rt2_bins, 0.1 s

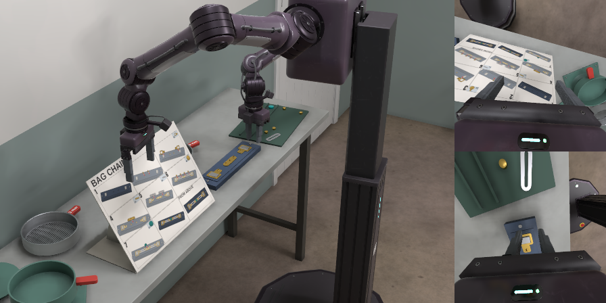R 337 -195 61, 0 0 -100, -96 28 0, 34. L 434 462 288, 0 0 -100, 0 100 0, 110. Base. Camera -409 1855 1259, 33 -80 -50, -93 -38 -2

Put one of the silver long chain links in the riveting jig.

0 123 112 128 128 128 124 176 128 128 128 128 128 128 0 128 128 128
